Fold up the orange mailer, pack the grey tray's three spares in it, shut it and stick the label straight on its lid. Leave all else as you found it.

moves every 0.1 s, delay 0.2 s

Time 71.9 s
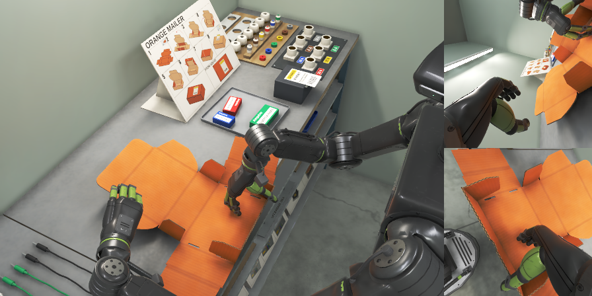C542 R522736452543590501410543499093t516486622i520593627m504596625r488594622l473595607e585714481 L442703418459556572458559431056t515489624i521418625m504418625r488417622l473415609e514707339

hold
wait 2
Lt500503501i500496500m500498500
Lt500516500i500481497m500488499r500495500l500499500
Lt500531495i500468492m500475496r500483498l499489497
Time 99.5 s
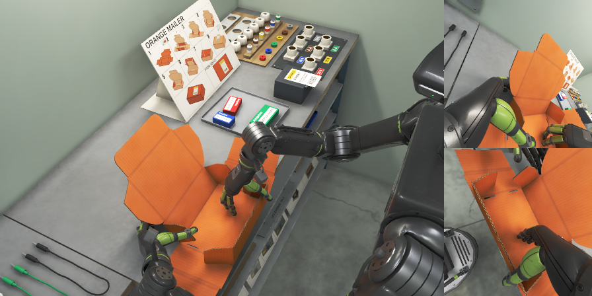C542 R520736453542591503410542493091t515494624i522598626m503600625r488601621l472599605e584710484 L473725425550524583586474456096t515520619i521385619m504386621r488386618l472389597e532720330

Ri501497500 L527507493507500505500
Rt499501501i500497500m501505501 L521508495506501508500
Ri500498500 L513509497505502509500i500503501
Rt499501500 L507507498504501508500
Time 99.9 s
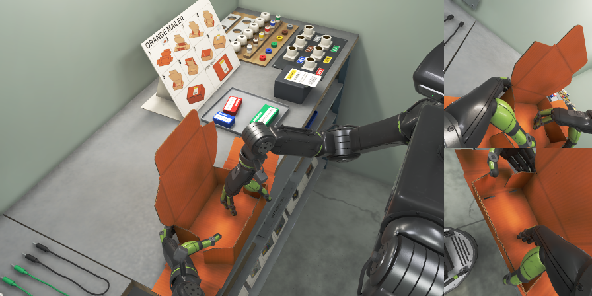C542 R520736453542591503410542493088t515495624i522598626m503600625r488601621l472599605e584710484 L484728422548519586587483454096t515520619i521385620m504386621r488386618l472389597e542724326

Ri499503499
Ri499504499
Lt499500500i499503501
Rt499501501i499503500
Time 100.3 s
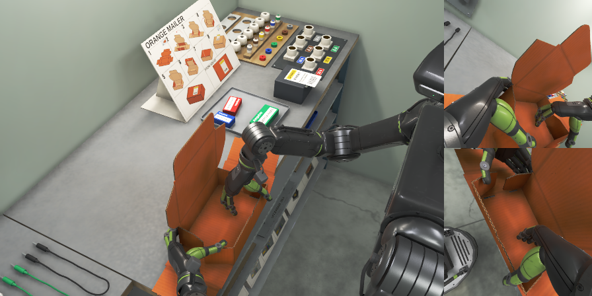C542 R520736453542591503410542493089t515495624i521598626m504600625r488601621l472599605e584710484 L486730421547519586588494453096t516520619i522386620m504386621r488386618l472389597e547727327

Ri499504500 L502502501t498500500
Rt499501500 L503505500499501500500i499503502
Rm502505502 L504509500
Ri500505498 L503512500i499504502
Ri500506498 L503511501t494500499
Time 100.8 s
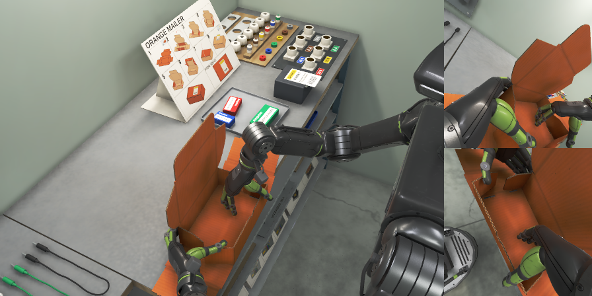C542 R520736453542591503410542493092t515493624i521599626m503601625r488601621l472599605e584710484 L486730421547519586588494453096t517519619i522386619m504386621r488386618l472389597e547727327

Ri500503498 Lt490500499i498505501r500500499
Ri500500499 L504507501t489501499
Ri500499500 Lt488501499
L503508501t486502499
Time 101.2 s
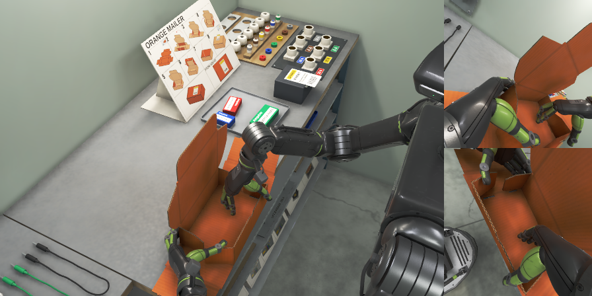C542 R520736453542591504409542494091t515494624i521601626m504600625r488601621l472599605e584710484 L486732421548519586588493453096t524519619i521387620m504386621r488386617l472389597e548727327

Rt499501501m501506501 Lt485502499
Lt484502499r500500501
Lt483501499
Rm501506501 Lt481500498i499502501
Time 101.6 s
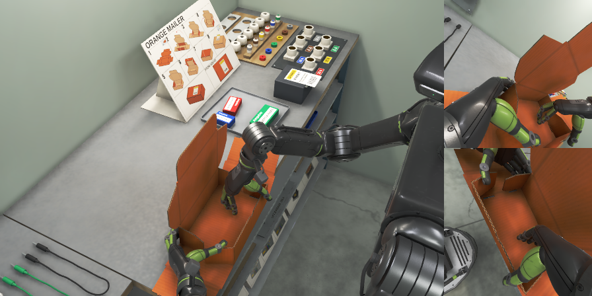C542 R520736453542591504409542494089t515494624i520596627m504600625r488601621l472599605e584710484 L486732421548519586588492453096t525520619i521388620m504386621r488386617l472389597e547727327

R506499499e497495504 Lt480500498
R508478498e490480515 L504508501t479500498
R509459499499499497500e487469524 L504509500t476499498
R508452503499497501500t501499499m500497499e490465527 Lt477496499i500503502
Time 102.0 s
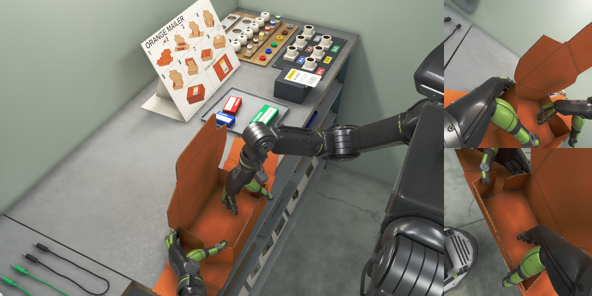C542 R521734453544590504410544494091t514494625i520596627m504605626r488601621l472599605e582707487 L486732421548519586588492453096t523522618i521387620m504386621r488385618l472389597e547727327

R509460508497495505500t501502499i501503498m499496499r500496500l500499501e502469529 Lt475495499
R510471515495492508500i501503498e517474534 Lt474494499i500503502
R512480520494490511500t500504500i500498499m499496500r500494500l500497502e530481534 Lt473494499
R512484523494489513500i500499498m500495500 Lt472494498l499500500
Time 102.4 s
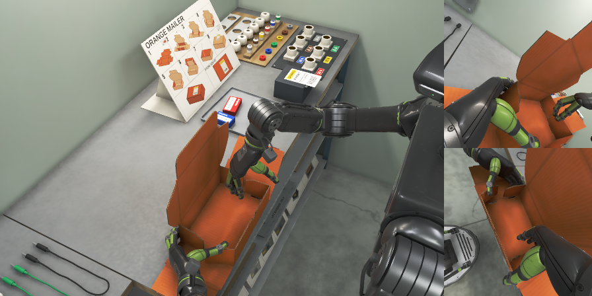C542 R524718455541591504409541489089t515495625i521596627m505603626r488600621l472599605e581696496 L487732421548519586588491453096t522522618i521386620m504386621r488385618l473389597e548727327

R512485524494488513500t500505500i500498498m500490500r500495500l500497501 L502509500t472493498r500501500
R512486525493488513500i500504498m500495500l500498501 L502509500m499501500l498499500
R511486525493488513500t500505500i500512498m500495500r500495500l500497501 Lt473493498i500504501l498500500
R511487525494489513500m500495500 Lt473493498
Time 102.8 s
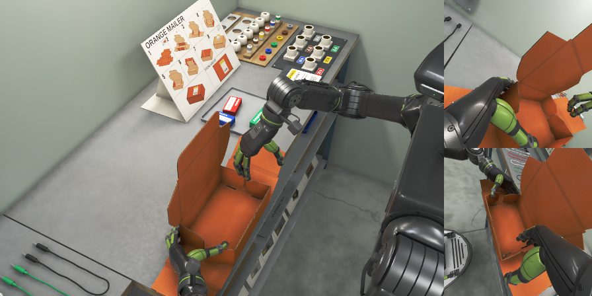C542 R528710464523597501407523471080t515499624i521592627m504597625r488594621l473594607e595691509 L487732421548519586588491453096t520522618i521386620m504386621r488385618l473389597e547727327

R511487525494489513500t500506501i500494500m500498500 L502509499t473492498
R511487525494489513500t500503500i500495500m500497500r500497500l500497501 L502508499m500501500
R510487525494488513500t500504500i500488500m500495500r500495500l500495501 Lt473492498r499502500l499501501
R510488525494488514500i500489500r500495500 Lt489497501i500502501r500501500l500506505
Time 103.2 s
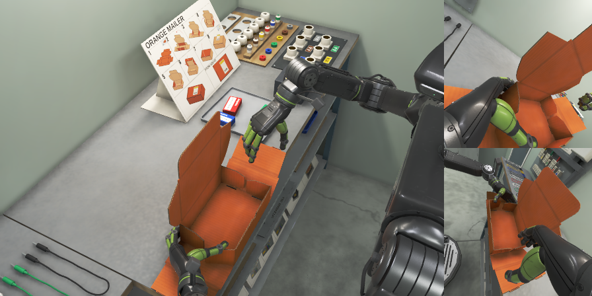C542 R533704476502600492412498452072t515506625i521597626m504590625r488589621l473591609e617689516 L487731421548519586588491453096t518520618i521387620m504386621r488385617l472389597e547727326

R509490525493489513500t500503500i500488500m500495500r500495500l500495500 Lt496495502i500503501m500502501
R507493525492489513500t500503500i500495500m500495500r500496500 Lt497494502
R505497524492489512500t500503500i500496500m500495500r500495500l500497500 L501507500t495493502m500503501
R503502524491490512500t500503500i500495500m500495500l500497500 Lt492497501r499500500
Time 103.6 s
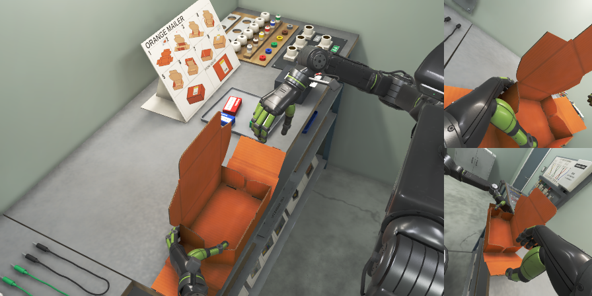C542 R536699487484597481425475439060t515509625i521584625m504585625r488583621l473584609e629689516 L487732421548520585588491453096t522520619i521387620m504386621r488385617l473393600e547727327

R501506523489491512500t500504500m500495500r500496500l500496500 L501506499i500502501m500502500
R499511523488492511500t500504500i500495500m500496500 L501507498t490499500
R497514522488492511500t500504500i500495500m500495500r500496500l500496500 L501507498t489500500i500501501m500501500r501500500
R495516523488492511500t500504500 L501508499
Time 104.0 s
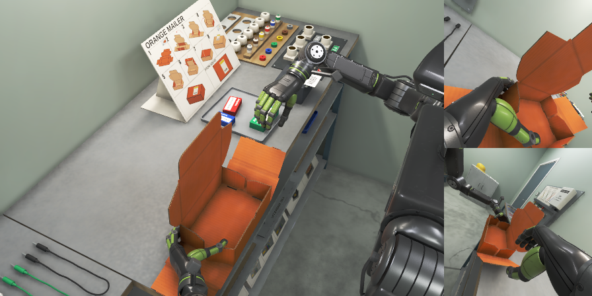C542 R537699496472590466438456435052t515512625i521579625m504579626r488579621l473580609e630693514 L487733422548519586588492453096t526518619i521388620m504387621r487385617l473394601e548727327

R494518523488492510500t500504500i500495500m500496500r500496500l500496500 Lt488500500
R494519522488492510500t500505500 L502508499
R495523518489493509500t500505500i500497500m500497500r500497500l500497500 Lt487500500
R496530514491495507500t500505499i500497499 L502508498
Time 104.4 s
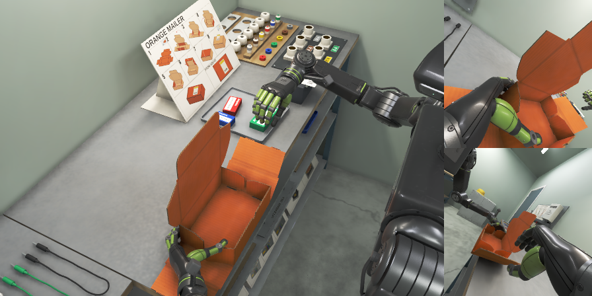C542 R535706505464576445455434439042t515517625i521574625m504574626r488575621l473576609e621700510 L487733422548519586588492453096t528519619i521386620m504387621r488385617l473395601e548727327

R498539509495497504500t500509498i500494499m500496499 L503508498
R500547504498499501500t500501500i501500500m500499500 L503508499t486500500r500499500
R501542500m500501500 L503508499
R501522499i500503501
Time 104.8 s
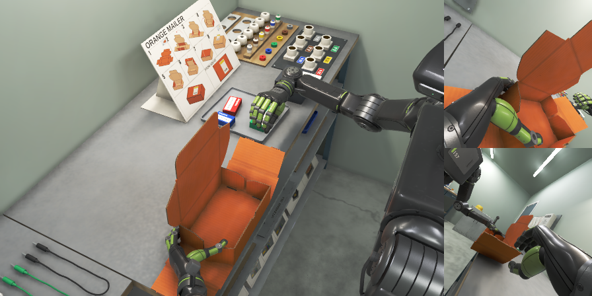C542 R533719512461562432468422446031t515524624i521569625m504571625r488572621l473573609e607701507 L487733422548519586588492453096t530520618i522386620m504387621r488385617l473395602e548727327

Rm500501500 L503508498r500501500
Lt485498501
Li499503501
R500499499 L503509499
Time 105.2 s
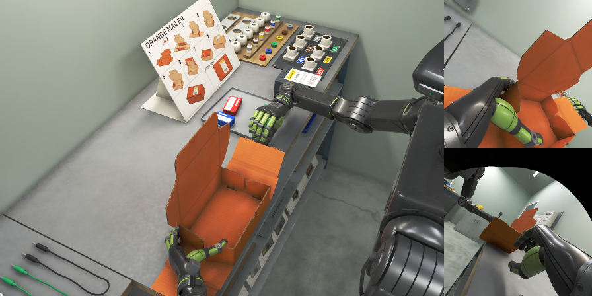C542 R533730512461562432468421447033t515523624i521571626m504571625r488572621l473573609e602701505 L486734421548519586588492453096t530520618i522386620m504387621r488384617l473395602e548727327

hold
Lr500499500
R500498498
hold
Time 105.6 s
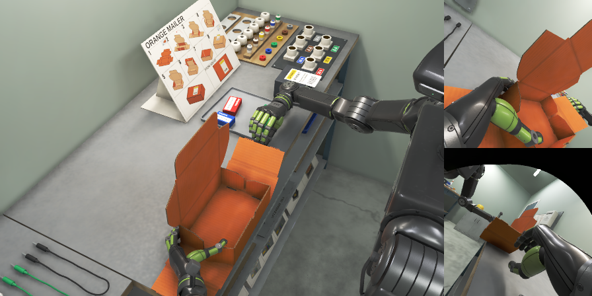C542 R533730512461562432468422447033t515523624i521571626m504571625r488572621l473573609e602700505 L486734421548519586588492453096t531519618i522386620m504387621r488385617l474395602e548727327

Lr500501500
hold
R500499498t500497500i500503500m500502500r500503500l500503500
R496500485501500500500
R492500470503501500500t500499500i500500499m500501500r500501500l500501500
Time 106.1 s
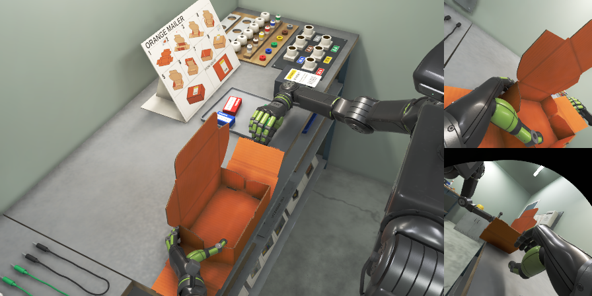C542 R533730512461562432468422447033t515523624i521571626m504571625r488572621l473573609e602701505 L486734421548519586588492453096t531519618i522386620m504387621r488385617l474395602e548727327

R491497464502502500500t500496500i500503500m500504500r500503500l500504500e527521490
R491494467500502501500t500499500i500501500m500501500r500500501l500501500
R491493473497501502500t500493500i500507500m500506500r500506500l500506500
R490491477496501503500t500499500i500501500m500502500r500501500l500502500
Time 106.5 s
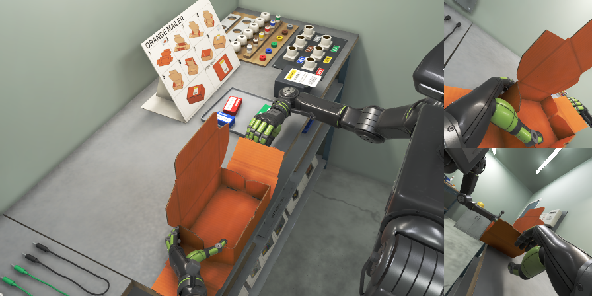C542 R529729499460564435467423445041t515519624i521575626m504575625r488575622l473578610e611709501 L487734421548519586588492453096t531518618i521386620m504387621r488385617l474395602e548727327

R489490478494501504500t500492500i500507500m500508500r500508500l500507500
R488490475491500506500t500499500i500501500m500503500r500502500l500503500
R486489471489500507500t500492500i500507500m500509500r500507500l500505500
R484489466489500507500t500499500i500501500m500504500r500501500l500502500
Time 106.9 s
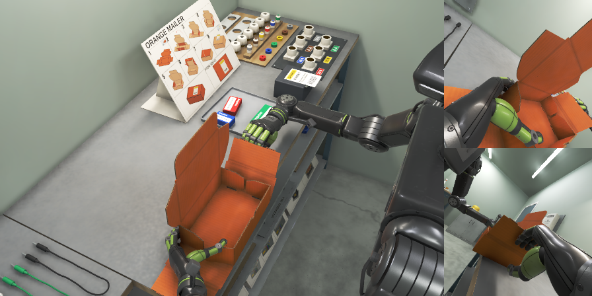C542 R525726490456557431470418451050t515514624i521579626m504580625r488581622l473583610e612712498 L486734421548519586588492453096t531518618i521386620m504387621r488385617l474395602e548727327

R484491465t500496500i500505500m500506500r500504500l500503500
R484493468504500498500t500499500i500503500m500499500r500501500l500500499e499504494
R488496476512500493500t500497500i500506500m500501500r500502500l500501500e503496506
R493499485515500491500t500499500m500499500
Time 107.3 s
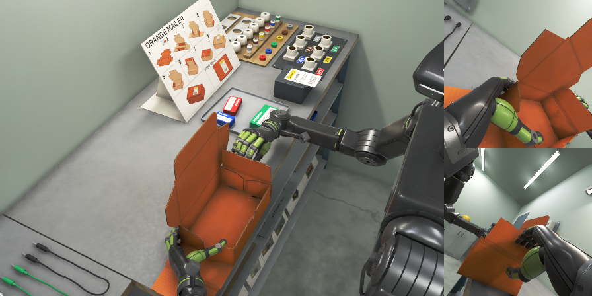C542 R517722474454548426475412459059t515510625i521582625m504586625r488585622l472587610e609718490 L486734421548519586588492453096t531519618i521386620m504387621r488385617l474395602e548727327

R495501490515500490500t500498500i500506500m500501500r500502500l500502500 Lr500499500
R496502492516500490500
R496502492516500490500i500500499
R497503493516500490500t500499500i500498500m500502500l500501500 L503508499r500501500
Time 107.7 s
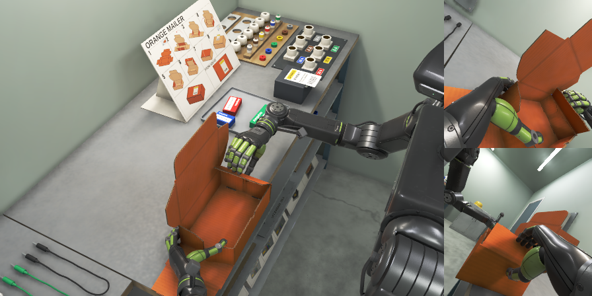C542 R515723470462570439464428441063t515508625i521589626m504585625r488586622l472588609e609714495 L486734421548519586588492453096t531519618i521386620m504387621r488385617l473395602e548727327

R497503493516500490500m500502500
R497504493516500490500i500498501l500499500
R497505494516500490500i500499500m500501501l500500499
R497505495516499490500m500500501r500499500l500501500
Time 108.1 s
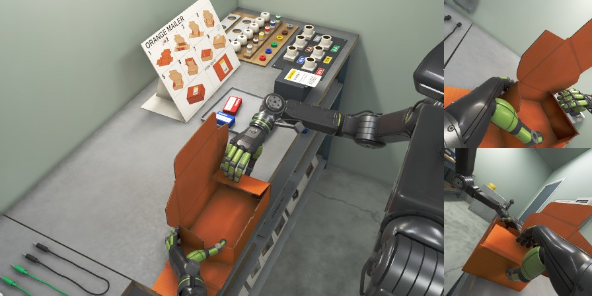C542 R514725468472585455455448428064t515508625i521587625m504586625r488587622l472589609e608710499 L486734421548519586588492453096t531519618i521386620m504387621r488385617l473395602e548727327

R498507495516498491500t500503500r500498500l500499500
R499508495516498491500t501508500i500497500m500498500r500496500l500496500
R500509496516497490500t501515499i500493500m500496500
R501509497516497491500t501523497i500488499m500492499r500495500l500496500
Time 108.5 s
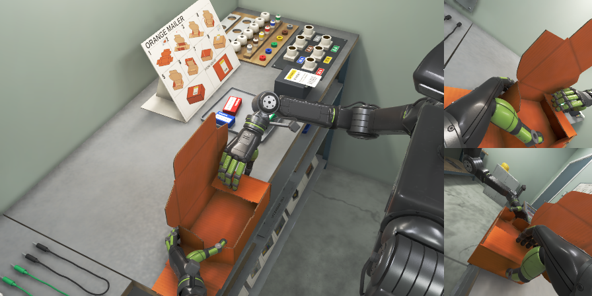C542 R513728467485596477451473417062t515509625i521586625m504586625r488585622l472588609e602705502 L486734421548519586588491453096t532519618i521386620m504387621r488386617l473395602e548727327

R501509498515498492500t501515497i500491499r500495500l500495500
R501509498513498492500t500507499i500496500 L503508499
R501509498512497493500
R502509499512498493500t501510499i500493500m500494500r500494500l500494500
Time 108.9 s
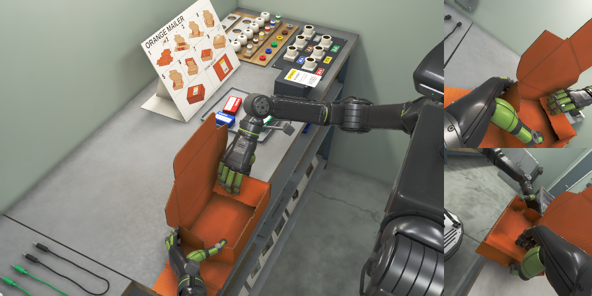C542 R514732468499600500452499412043t515521623i521578625m504580624r488579622l472581609e595700503 L486734421548519586588491453096t532519618i521386620m504387621r488386617l473395602e548727327

R502507500511499494500t501512498i500492499m500494500r500494500
R502506501511499494500t501513498i500491499m500493500r500494500l500494500
R502505501509499496500t501513497i500492499m500494500r500495500l500495500
R502504501505499497500t501513497i500492499m500494500r500495500l500495500
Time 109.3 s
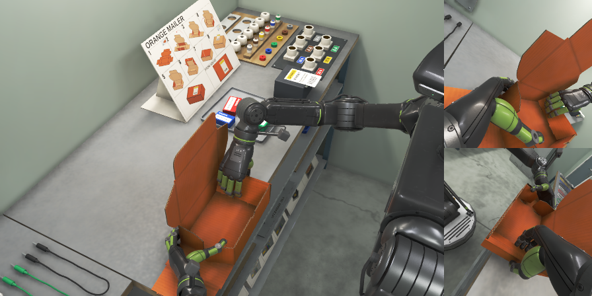C542 R515735469509598519455521413030t515527623i520572625m504573624r488573622l472575609e588697501 L486734421548519586588491453096t532519618i521386620m504387621r488386617l473395602e548727327

R503502501500499500500t501514496i500492498m500495499r500495500l500496500
R503500502495499502500t501514496i500492498m500495499r500496500l500496500
R503500503491500504500t502514496i500492498m500495499r500497500l500497500
R502499503490500506500t502513496i500492498m500496499r500497500l500497500
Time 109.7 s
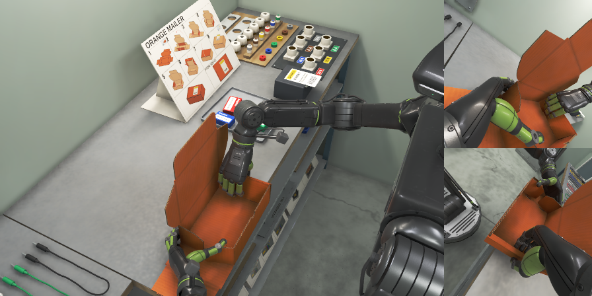C542 R516736471510597521456524413017t515534622i520565624m504567624r488567622l472569609e589697502 L486734421548519586588491453096t532519618i521386620m504387621r488386617l473395602e548727327

R502499502488500507500t502513496i500492498m500496499l500497500
R502498502485500508500t502513496i500492498m500496499r500497500l500497500
R502498503483500509500t502514496i500492498m500496500
R502498503482500509500t502514495i500491498m501496500r500497500l500497500
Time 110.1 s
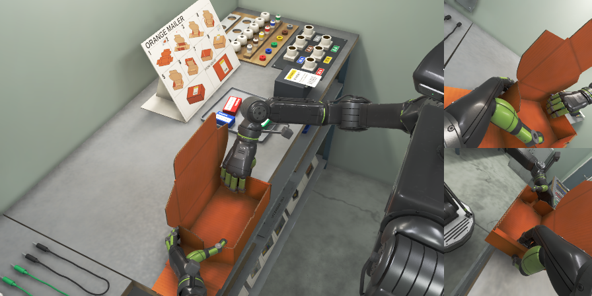C542 R516737472503600507455508411008t516539621i521561623m504562623r488564622l472566609e594699503 L486734421548519586588492453096t532519618i521386620m504387621r488386617l473395602e548727327

R501498502486500507500t502515494i500489497m501495499r500497500
Rt502515494i499488496m500493498r500496500l500497500
Ri499487495m500493497r500495498l501498500
R500499500t501514495i499488496r500494498
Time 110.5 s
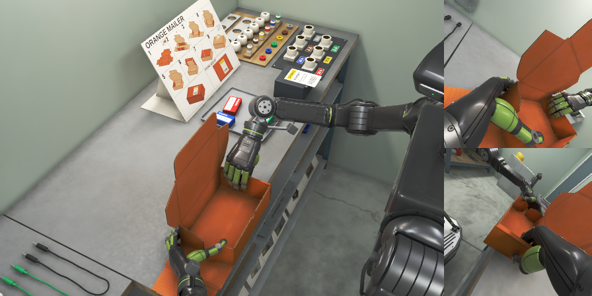C542 R517736472493599486456484412004t516541621i521560624m504561624r488562622l472563609e601703503 L486734421548519586588492453096t532519618i521386620m504387621r488386617l473395602e548727327

Rt502516494i500488496m500493497l501498499
hold
Rt502517493i499487495m500492497
hold
hold
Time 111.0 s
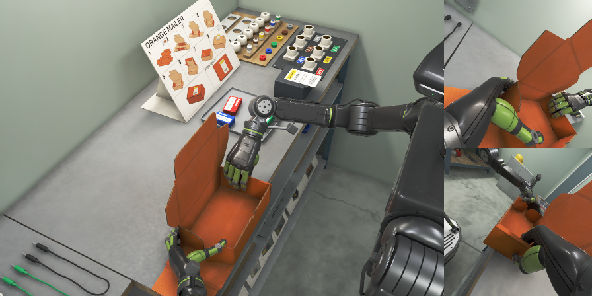C542 R517736472493599486456484412004t516541622i521559624m503560624r487560622l472562609e601703503 L486734421548519586588492453096t532519618i521386620m504387621r488386617l473395602e548727327

hold
R500499500t502515495i500488496r501495498l500499500 L502499499497500495500
Rt501511496i500490497 L501490499494500488500
Rt501509497i500491497m501493497r501496498 L499482499493500485500r500499500
Rt501508497i500493497m501494497 L497478496493500485500
Rt501508498i500494498r500497499 L491481483495500491500t499502500i500498499m500499500r500501501l500496497
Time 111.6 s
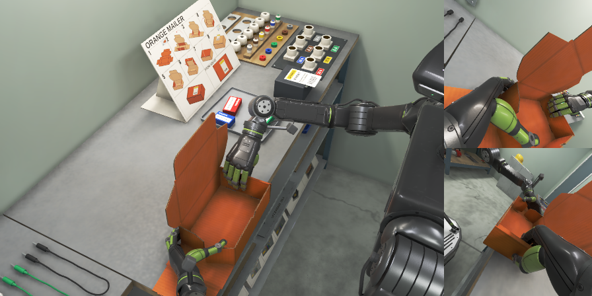C542 R516736472493599486456484412004t515540622i520559624m503559624r487560622l472563609e601703503 L486731421550519584586478454096t517518619i521388621m504387621r488385616l473394601e543724324

Rt501507498i500495499 L487486471497500497500t500498502i500501501m500500501r500505503l500497498
Ri500496499m500495498 L494486472498500505500t500498501m500501500
Rt500508498i500494498m500494498 L505483481497500512500t500491502i500506502m500504501r500507504l500504502
L513481488496500517500t500498502i500505503m500505503l500504503
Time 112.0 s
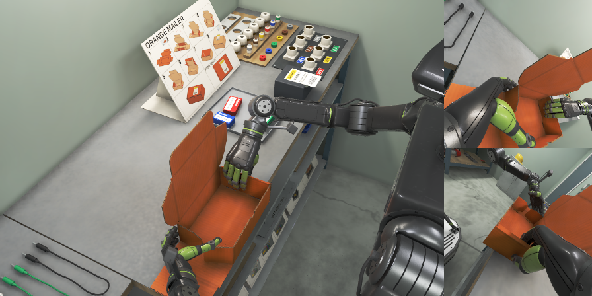C542 R516736472493599486456484412005t515539623i521559625m504559624r487559622l472562609e601703503 L483725415552518583583465456096t515519619i521388621m504386621r488386618l472392600e539720319

L516480492496501518500t500495503i500504502m500509503r500505502l500505503
L518481495495501518500t500500502i500504502m500504503r500505501l500502502
Rm501494497 L520482498495501517500t500496502i500506502m500509501r500505500l500502501
L523483503495500515500t500496501i500504500r500505500l500502501
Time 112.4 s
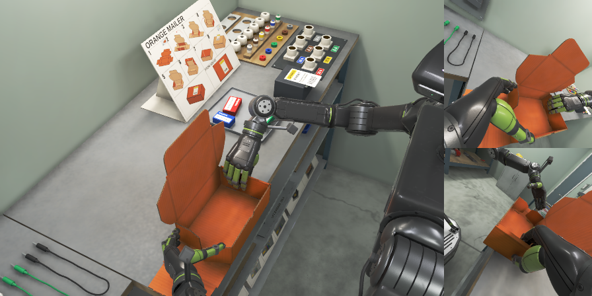C542 R516736472492599486456484412005t515539623i521559625m504559624r487559622l472562609e601703503 L487717408546536581589484457096t515513623i521395624m504394624r488394622l472396603e542716308

L527485510494500513500t500493502m500505500r500504500l500505502
L534489522493501511500t500493501m500505500r500505500l499504502
R501501499501500500500 L539491532493501509500t500489500i501503498m500505500r500505500l499505502
R500502499503500499500 L541491536492500507500t500491500i501503498m500505500r500505500
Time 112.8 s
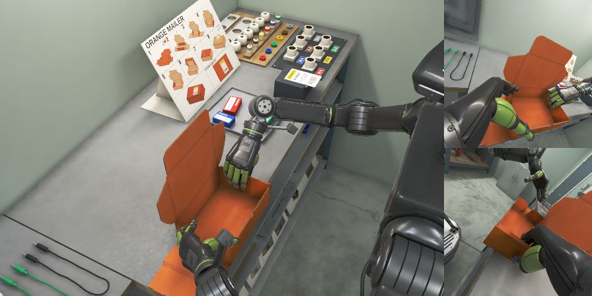C542 R516736472493599486456484412005t515539623i521559625m504558624r487559622l472562609e601703503 L497711411537553577590499457090t515508624i520404627m504401625r488400622l473403606e543716307

R500503499504500498500 L541492536492499508500t500494499i501505498m500505500r499505500l500503501
R500504499505500497500 L537496537492499509500m500505500r499505500
R499505498506500497500 L532500538491499511500t500497500i500505500m500505500r500505500l499502500
R499507498506500497500 L526505541490498513500t500496500i500506500m500505500r500505500
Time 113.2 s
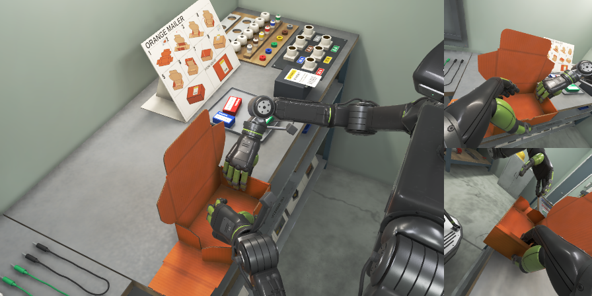C542 R516736472494599489455488411004t515539623i521558625m504558624r487559621l472562609e600702503 L513709424531564570590504457075t515497625i521408625m504407625r488405622l473410609e541722320

R499507499505500497500t501509497i500496499 L521510543490497514500t500496500i500506500m500505500r500505500l499502500
R500506499504500498500 L519513544490498515500t500497500i500505500m500505500r500505500l499499499e500502550
R500505499503500498500 L519515542490498516500t500496500m500505500r500505500l499498499e495496544
R500504499502500499500 L518523537492497516500t500496500l499497498e502498534
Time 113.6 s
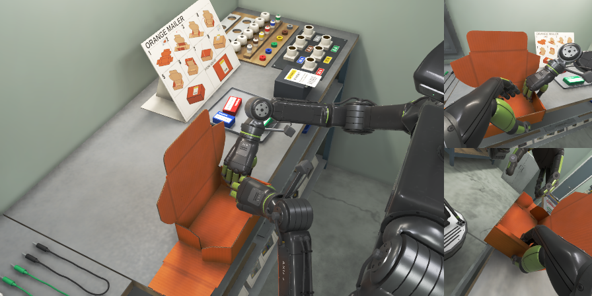C542 R516737472498600497455496411004t516538624i521558624m505557623r487558621l472562609e597701503 L524712442517578561590514458065t515494625i521415625m504413625r487412622l473416611e542727344

R500504499 L516530530493497514500t500499500i500501500m500501500l499492498e511502523
L511521517496498509500t500495500i500504500m500502500
L504507505t500501500i500501500m500501500l499497499
Lt500496500i500502500m500501500l500503500
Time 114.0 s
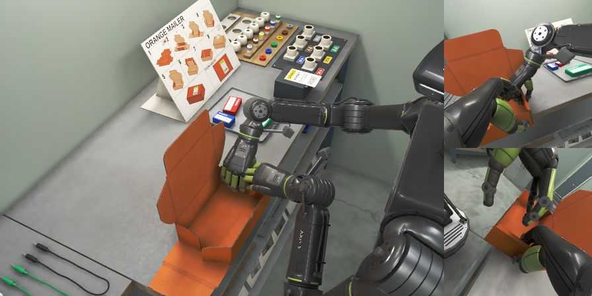C542 R516738472499600500455499410005t516538624i521558624m505557623r487558621l472562609e597701503 L531722458496587549586528458057t515490625i521417625m504417625r487417622l473416611e543727359

Lt500501500i500498500m500499500l500502500
hold
Lt500501500l500501500
L500499498
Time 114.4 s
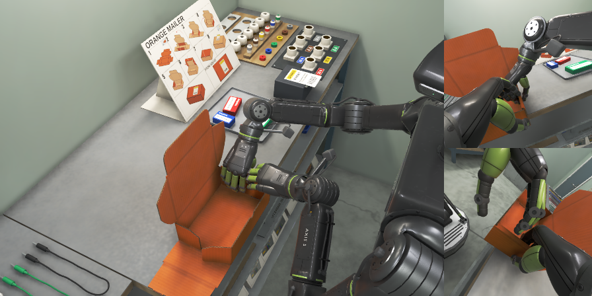C542 R516738472499600500455499410005t516537624i521557624m505557623r487558621l472562609e597701503 L532724460493587548586530458054t515488625i521419625m504418625r487417622l473414609e544727360

L499499497
hold
Rt500510497i500498500m500497499r500499500
hold
hold
